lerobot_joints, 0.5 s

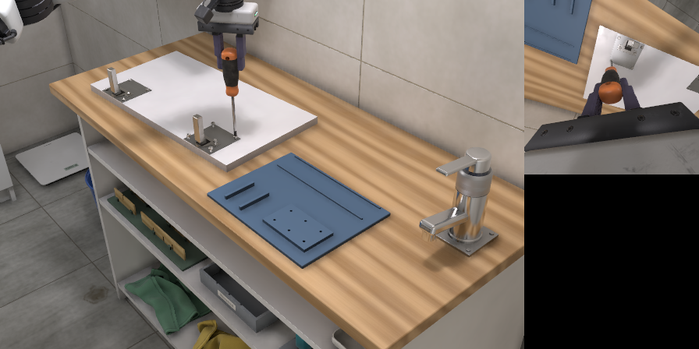R joints -54 108 97 62 71 92 -63, 833 242 198, 0 0 -100, -82 57 0, 31. Torso joints 610. Camera 481 -944 778, 27 78 -57, 94 -35 -4
{"j1.pos": -53.5, "j2.pos": 107.9, "j3.pos": 97.5, "j4.pos": 61.9, "j5.pos": 71.0, "j6.pos": 92.0, "j7.pos": -62.7, "grip.pos": 28, "t1.pos": 609.7}

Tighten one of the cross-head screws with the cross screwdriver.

{"j1.pos": -53.4, "j2.pos": 105.1, "j3.pos": 92.8, "j4.pos": 62.0, "j5.pos": 75.2, "j6.pos": 94.6, "j7.pos": 4.3, "grip.pos": 20, "t1.pos": 609.6}
